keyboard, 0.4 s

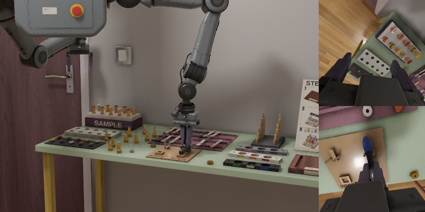R 108 532 1989, 0 100 0, 92 0 -39, 12. L -384 299 2482, 0 100 0, 99 0 13, 94. Base. Camera 582, 0 19 98, 100 0 0

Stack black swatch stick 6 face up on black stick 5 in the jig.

R> a1 f13 i1 x4
